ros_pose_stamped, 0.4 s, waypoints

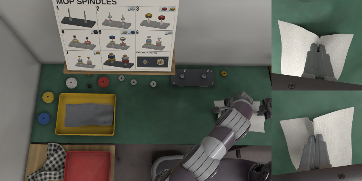R 361 -339 67, 1 0 -100, -100 8 -1, 2. L 377 -157 65, 1 0 -100, 100 -8 1, 2. Base. Camera 114 309 1287, 32 -2 -95, -7 -100 -1
right_pose: {position: {x: 0.3613, y: -0.3390, z: 0.0675}, orientation: {x: -0.677, y: 0.736, z: -0.004, w: 0.006}}
right_gripper: {position: 0.0021}
left_pose: {position: {x: 0.3767, y: -0.1571, z: 0.0651}, orientation: {x: 0.734, y: 0.679, z: 0.005, w: 0.002}}
left_gripper: {position: 0.0022}
base: {forward: 0.0000, left: 0.0000, turn_left: 0.000}

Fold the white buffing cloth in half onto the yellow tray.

right_pose: {position: {x: 0.3614, y: -0.3363, z: 0.1077}, orientation: {x: -0.676, y: 0.736, z: -0.027, w: 0.029}}
right_gripper: {position: 0.0048}
left_pose: {position: {x: 0.3764, y: -0.1551, z: 0.1057}, orientation: {x: 0.734, y: 0.679, z: 0.002, w: -0.005}}
left_gripper: {position: 0.0041}
base: {forward: 0.0000, left: 0.0003, turn_left: 0.000}
